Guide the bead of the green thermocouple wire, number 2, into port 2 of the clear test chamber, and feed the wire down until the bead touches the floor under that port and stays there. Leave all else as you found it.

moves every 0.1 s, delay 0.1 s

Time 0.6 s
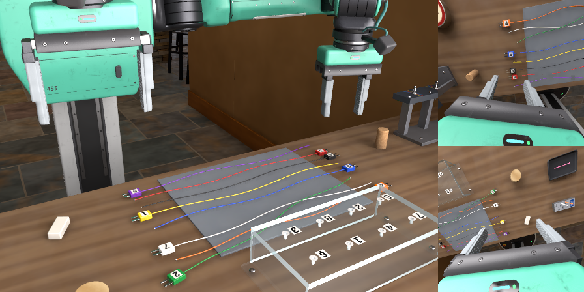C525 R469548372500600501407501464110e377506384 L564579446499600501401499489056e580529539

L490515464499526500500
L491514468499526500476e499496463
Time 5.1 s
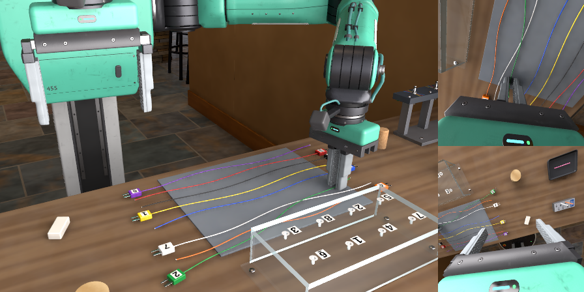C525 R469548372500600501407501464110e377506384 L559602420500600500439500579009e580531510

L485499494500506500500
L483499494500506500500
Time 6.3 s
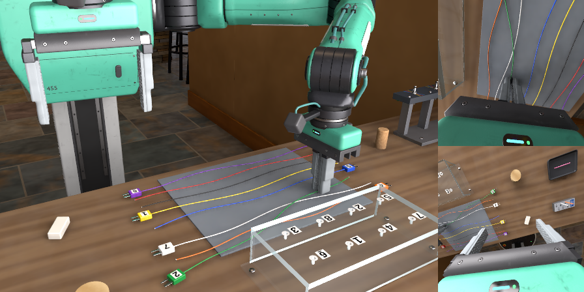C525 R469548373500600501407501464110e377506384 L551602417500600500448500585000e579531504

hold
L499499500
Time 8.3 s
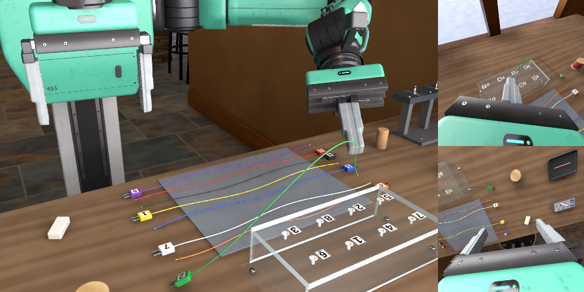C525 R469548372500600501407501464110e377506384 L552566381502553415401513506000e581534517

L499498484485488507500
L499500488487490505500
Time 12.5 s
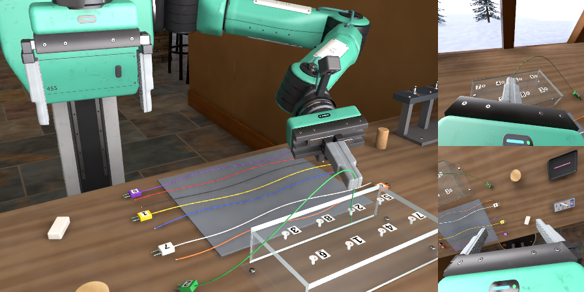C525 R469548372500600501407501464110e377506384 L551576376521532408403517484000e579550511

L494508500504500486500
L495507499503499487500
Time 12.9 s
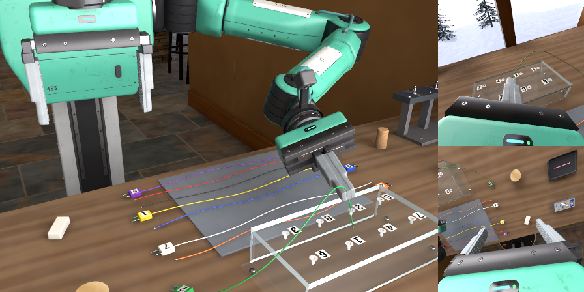C525 R469548372500600501407501464110e377506384 L549580375528531409408537484000e578551507

L499501502501500497500
L501499503
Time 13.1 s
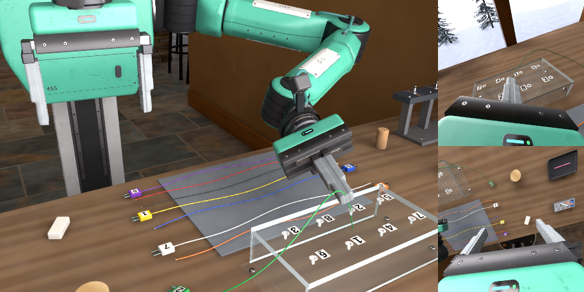C525 R469548372500600501407501464110e377506384 L549581375529531410410540485000e578552506

L503500502
L503501502
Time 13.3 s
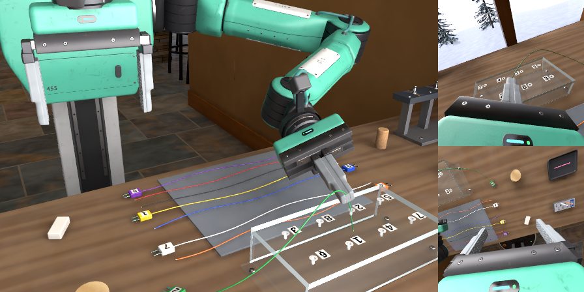C525 R469548372500600501407501464110e377506384 L550581376529531410410541485000e578552506

L503502502
L503502503
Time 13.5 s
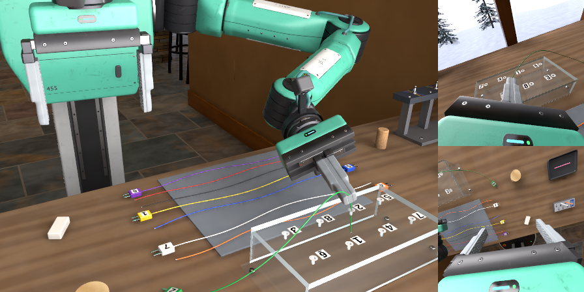C525 R469548372500600501407501464110e377506384 L551582376529531410410540485000e578552507

L501501503
L499501502e500499499
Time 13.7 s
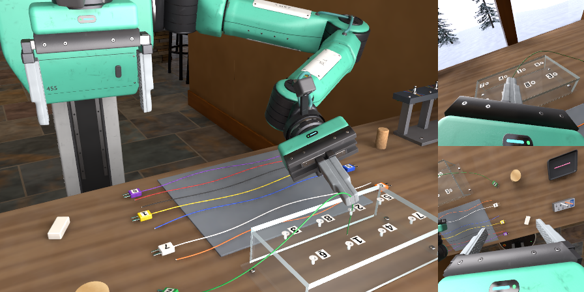C525 R469548372500600501407501464110e377506384 L552583377529531410410540485000e578552508

Le500498498
hold
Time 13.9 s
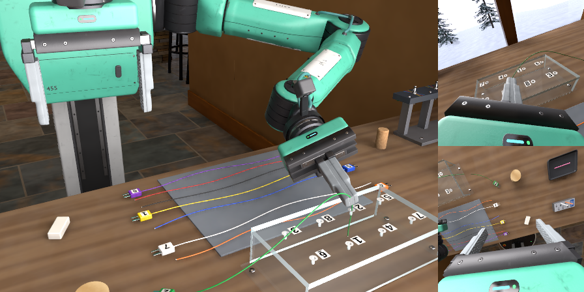C525 R469548372500600501407501464110e377506384 L551583377529531410410540485000e578552508

hold
hold
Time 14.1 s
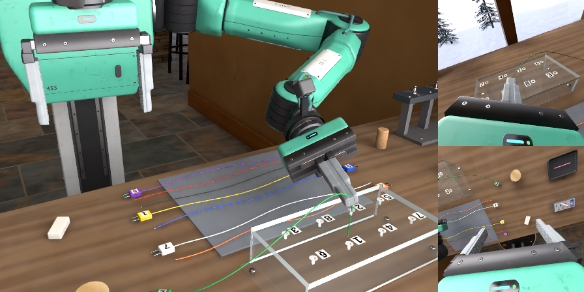C525 R469548372500600501407501464110e377506384 L551583377529531410410540485000e578551508

hold
hold
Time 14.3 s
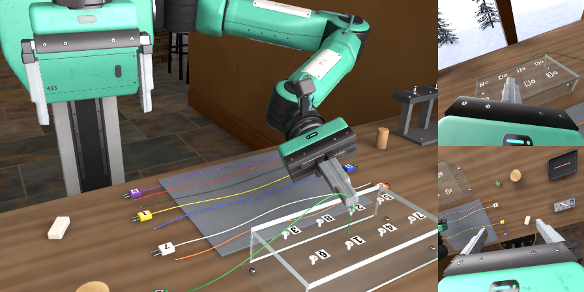C525 R469548372500600501407501464110e377506384 L552583377529531410410540485000e578551508

hold
hold
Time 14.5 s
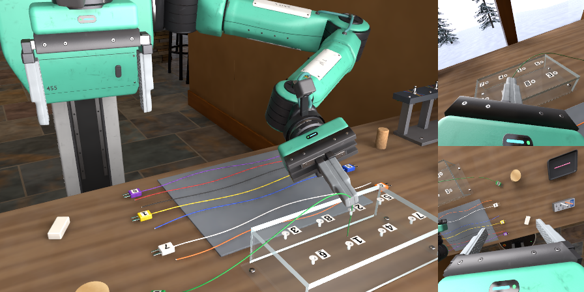C525 R469548372500600501407501464110e377506384 L552583377529531410410540485000e578551508

L499499501
hold
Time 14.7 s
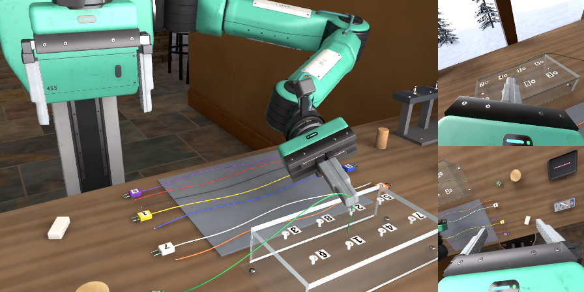C525 R469548372500600501407501464110e377506384 L552583377529531410410540485000e578551508

hold
hold
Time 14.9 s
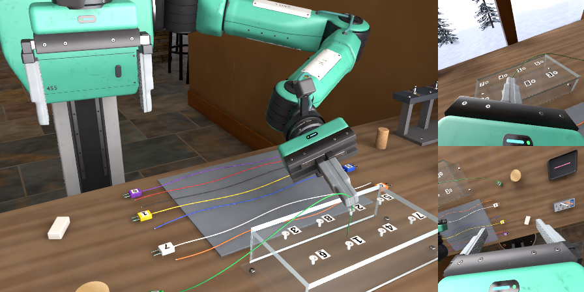C525 R469548372500600501407501464110e377506384 L552583377529531410410540485000e578551508

hold
hold
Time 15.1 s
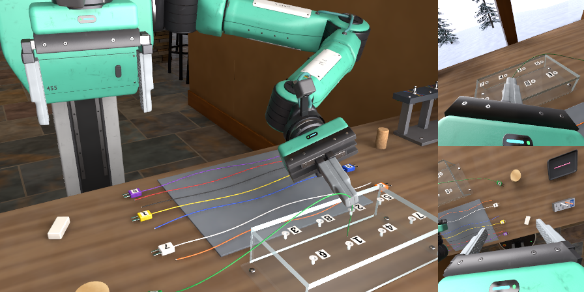C525 R469548372500600501407501464110e377506384 L552583377529531410410540485000e578551508

hold
L499498500500500500510
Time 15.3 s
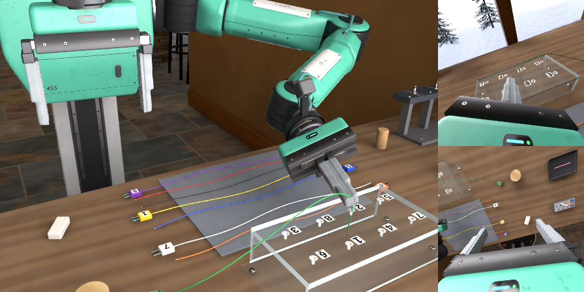C525 R469548372500600501407501464110e377506384 L552583377529531410410540485000e578551508

hold
hold
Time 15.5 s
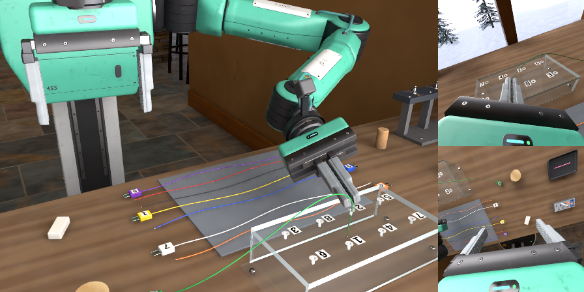C525 R469548372500600501407501464110e377506384 L552583377529531410410540485010e578551508

L499499501
L499499501500500500508
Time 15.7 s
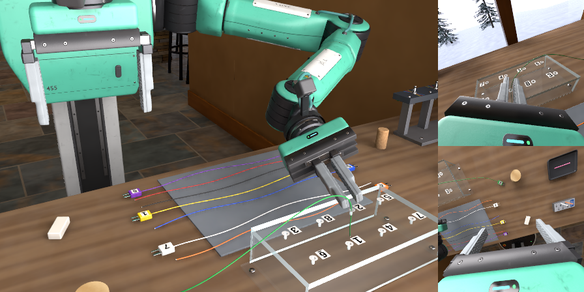C525 R469548372500600501407501464110e377506384 L552583377529531410410540485010e578551508

L500498501
hold
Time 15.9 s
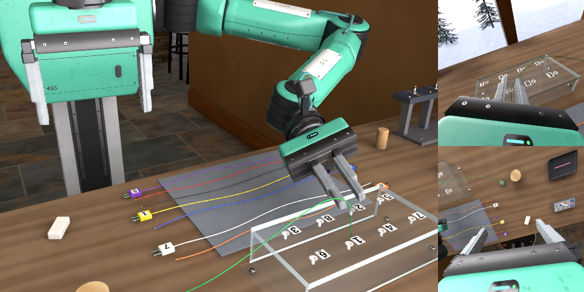C525 R469548372500600501407501464110e377506384 L552583377529532410410540485018e578551508

L500498501
hold
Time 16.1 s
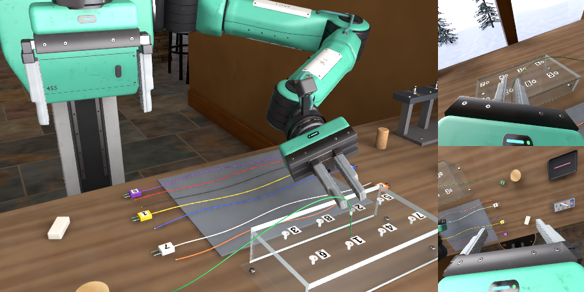C525 R469548372500600501407501464110e377506384 L552583377529532410410540485018e578551508

hold
hold
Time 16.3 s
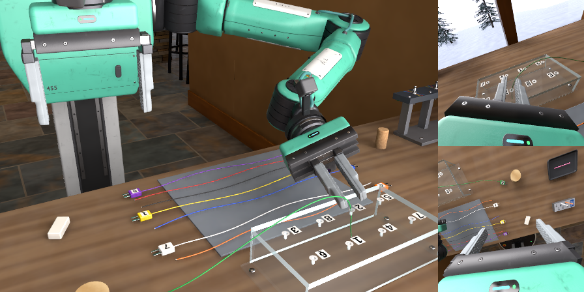C525 R469548372500600501407501464110e377506384 L552583377529532410410540485018e578551509

hold
hold
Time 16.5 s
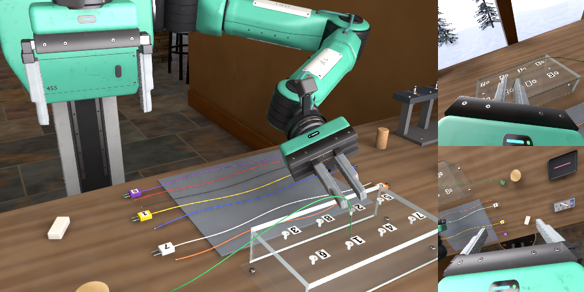C525 R469548372500600501407501464110e377506384 L552583377529532410410540485018e578551509

L498498508
L497498517500500501500
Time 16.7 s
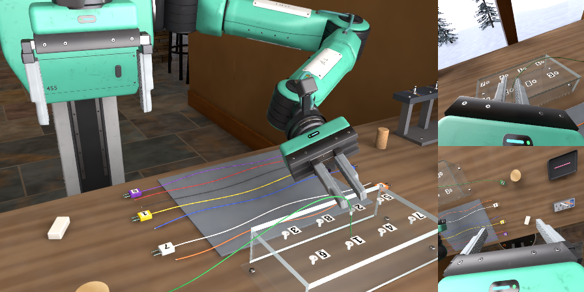C525 R469548372500600501407501464110e377506384 L552583377529532410410540485018e578551509

L497495526500500508500
L498491531500499516517
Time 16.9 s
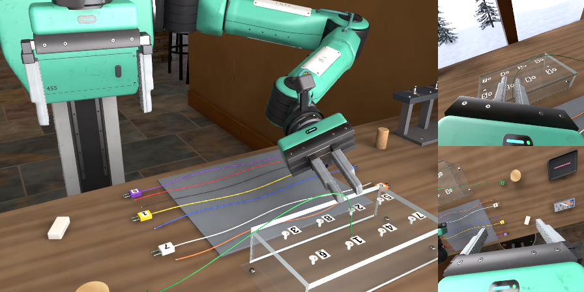C525 R469549372500600501407501464110e377506384 L551583382528532410409538485018e579551512

L500487533500499521500
L502485530500499522514
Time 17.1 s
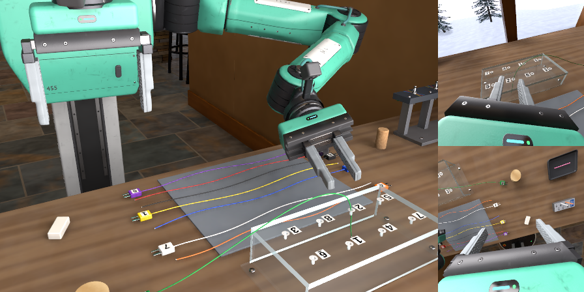C525 R469548372500600501407501464110e377506384 L551580389524536410404524484035e580549519

L503486523500500518500
L502488515500500512500
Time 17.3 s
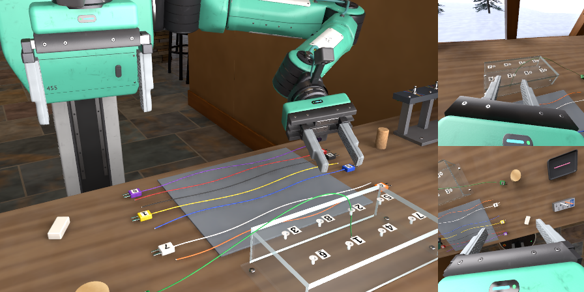C525 R469548372500600501407501464110e377506384 L552576396518540410402506483045e581544530

L501493507500500506500
hold
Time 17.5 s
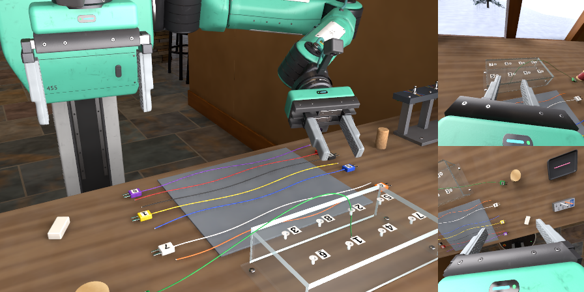C525 R469548372500600501407501464110e377506384 L553575398516541410401501483045e580544532

L499498501
hold
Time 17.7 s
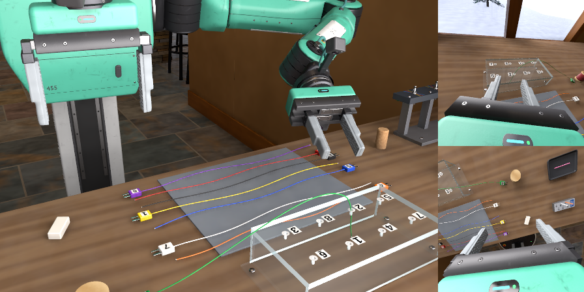C525 R469549372500600501407501464110e377506384 L553575398515541410401500483045e580543533

hold
hold
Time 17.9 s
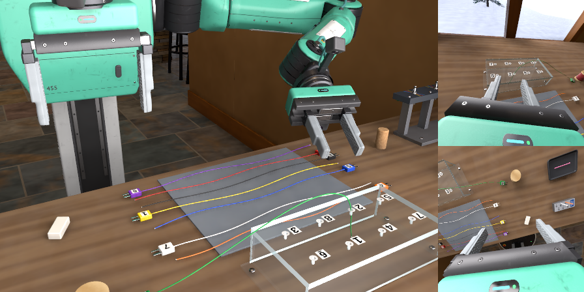C525 R469548372500600501407501464110e377506384 L553575398515541410401500483045e580543533

L499499500
hold
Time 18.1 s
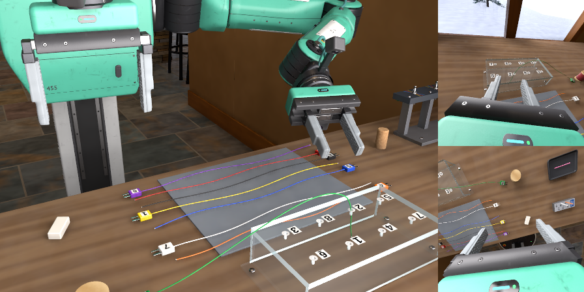C525 R469548372500600501407501464110e377506384 L553575398515541410401500483045e580543533

hold
hold
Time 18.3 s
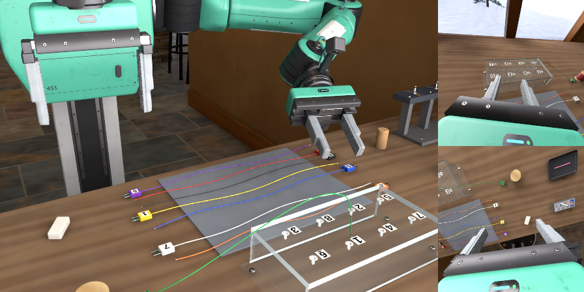C525 R469548372500600501407501464110e377506384 L553575398515541410401500483045e580543533

hold
hold
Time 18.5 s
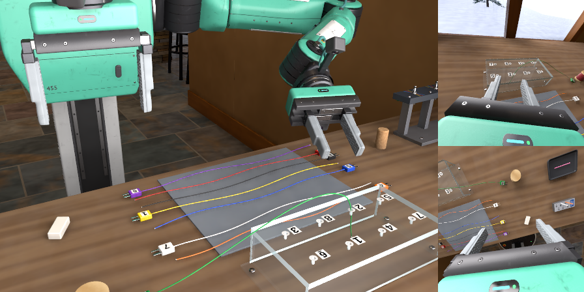C525 R469548372500600501407501464110e377506384 L553575398515541410401500483045e580543533

done
